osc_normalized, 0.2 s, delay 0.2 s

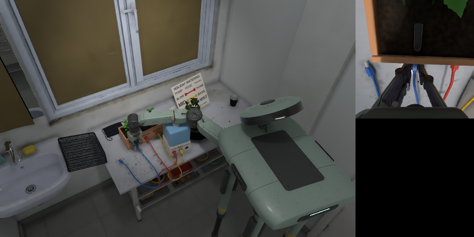R 672 507 57, 9 2 -100, 29 -96 0, 16. Base. Camera -490 600 1404, 68 -22 -70, -31 -95 0

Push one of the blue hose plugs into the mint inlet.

[0.028, 0.007, -0.005, 0.000, 0.000, 0.000, 1.00, 0.000, 0.000, 0.000]
